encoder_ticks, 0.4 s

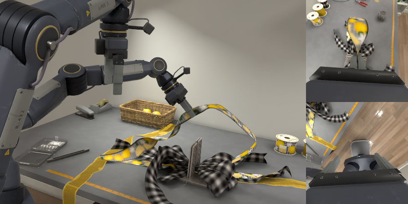R joints -50 32 2 57 -14 106 50, 372 61 444, 0 0 -100, 0 -100 0, 110. L joints 33 57 59 40 -42 62 138, 739 344 259, 58 -35 -73, -56 -82 -5, 2. Torso joints 575. Camera 212 -756 631, 30 91 -27, 95 -30 5
1480,2415,2072,2700,1890,3254,2615,110,2427,2699,2722,2508,1565,2752,3616,2,575

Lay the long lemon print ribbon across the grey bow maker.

1480,2415,2072,2701,1890,3254,2615,110,2436,2741,2683,2516,1560,2729,3590,1,575
